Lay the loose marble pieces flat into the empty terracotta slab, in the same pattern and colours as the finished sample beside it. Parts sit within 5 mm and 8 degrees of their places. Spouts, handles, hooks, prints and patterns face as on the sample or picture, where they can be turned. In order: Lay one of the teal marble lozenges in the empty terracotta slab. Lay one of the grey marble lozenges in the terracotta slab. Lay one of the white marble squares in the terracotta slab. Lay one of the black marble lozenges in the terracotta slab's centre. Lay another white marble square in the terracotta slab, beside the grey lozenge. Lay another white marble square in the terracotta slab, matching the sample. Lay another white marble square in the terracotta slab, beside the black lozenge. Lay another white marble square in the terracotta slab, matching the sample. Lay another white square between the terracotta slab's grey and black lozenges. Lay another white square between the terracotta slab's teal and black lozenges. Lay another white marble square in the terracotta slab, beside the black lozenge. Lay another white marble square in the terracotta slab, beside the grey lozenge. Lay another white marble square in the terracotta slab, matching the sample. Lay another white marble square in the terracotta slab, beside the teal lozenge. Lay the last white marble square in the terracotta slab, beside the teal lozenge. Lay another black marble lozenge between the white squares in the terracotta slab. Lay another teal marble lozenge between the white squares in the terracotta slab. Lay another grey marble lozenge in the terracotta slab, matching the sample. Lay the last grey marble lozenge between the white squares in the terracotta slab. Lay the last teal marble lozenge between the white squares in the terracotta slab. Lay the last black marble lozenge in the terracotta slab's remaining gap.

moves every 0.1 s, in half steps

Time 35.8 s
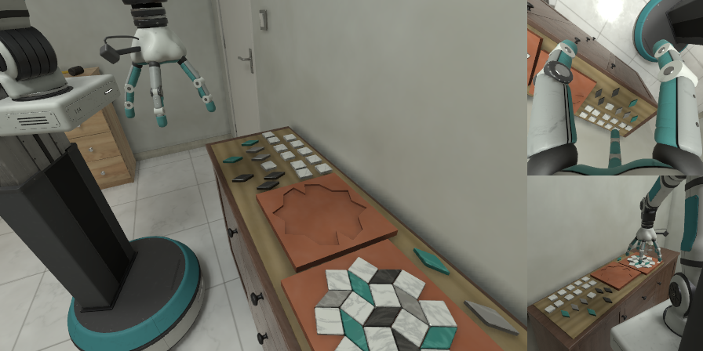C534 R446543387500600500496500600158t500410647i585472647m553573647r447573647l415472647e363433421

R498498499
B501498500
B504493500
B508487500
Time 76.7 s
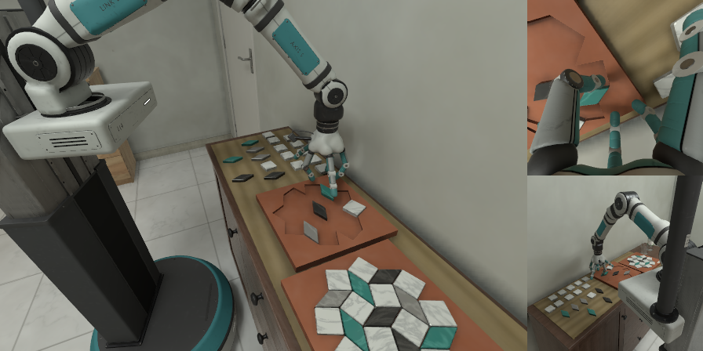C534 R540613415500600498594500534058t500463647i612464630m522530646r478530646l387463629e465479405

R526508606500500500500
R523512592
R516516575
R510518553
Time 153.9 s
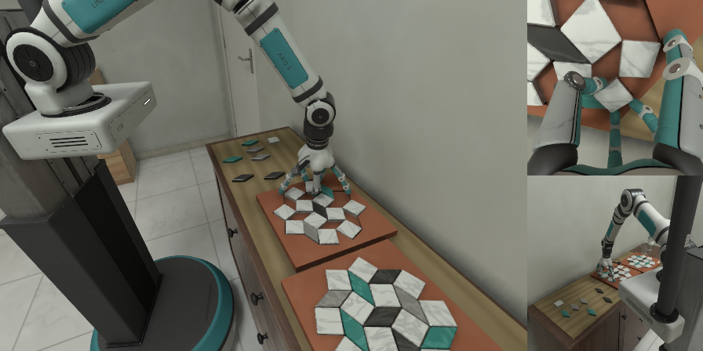C534 R530617405501599511508489599048t500467647i597469641m519524646r481526646l403468641e464476397

hold
hold
R498498499i502499499l498500499
Rm500498500
Rt500503499
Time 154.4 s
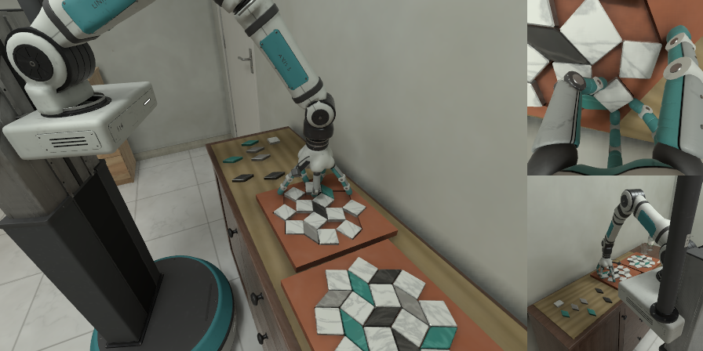C534 R530618405501599511508488599048t500467647i601467639m519525646r481526646l400468639e465477397

R498500499t500501500i499500500m500499500r500499500l501500500
Rt500499500i498501501m500500499r500501500
hold
R499496497t500499500m501501500r499501500
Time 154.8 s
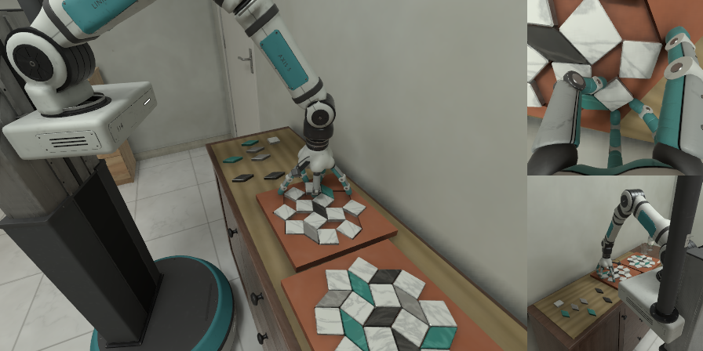C534 R530618405501599511508488599049t500466647i599468640m519525646r481527646l401468639e465477397

R499486497t500498500r499501500
R498474499t500496500i505498497m503505500r497503500l495498497
R495470507i509497493m503505500l491497494
R492472516500498500500i510497492l490497493
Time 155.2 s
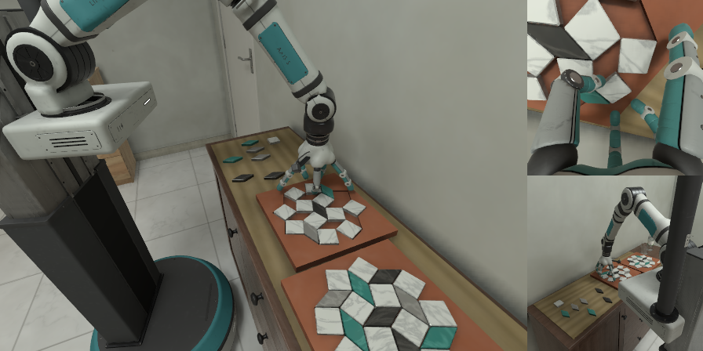C534 R530614405501599512508488599055t500463647i602467638m521527646r479528646l398467638e463474397

R486484536498494499500i508497493r499502501l492498494
R481494555498492499500l495498496
R474498578497490501500i503499497l497499497
R471496594497488501500
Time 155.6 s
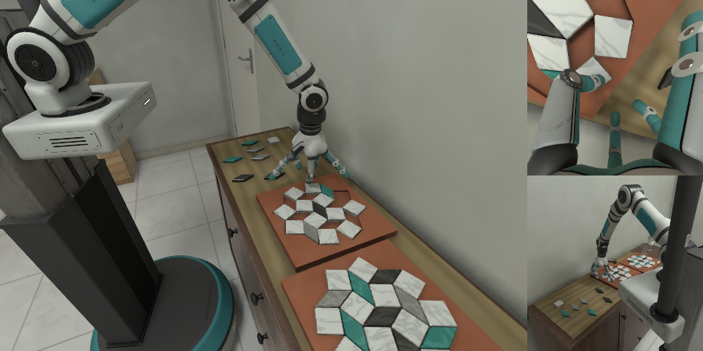C534 R526612418500600510502490599060t500462647i611464630m523530646r478531647l388463630e461471404

R465498602496486500500
R464498606496486499500
R464498611498488499500i501500500l498499498
R464498611498488499500
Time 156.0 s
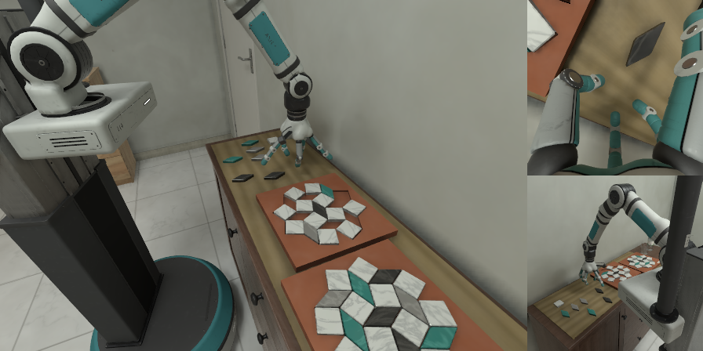C534 R519612442500600507492493599060t500462647i613463629m523530646r478531647l391465633e458470418

R465498609498488499500
R465498609498488499500l496499496
R463500608497486501500
R463504608497486501500
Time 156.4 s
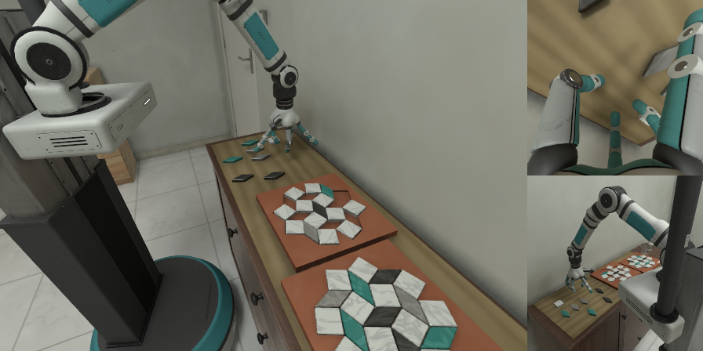C534 R512612467499600504482496598060t500462647i613464629m523530646r478531647l391464632e453472432

R464508606498488499500
R465508602498488499500
R470512589498488499500
R475514572499488497500
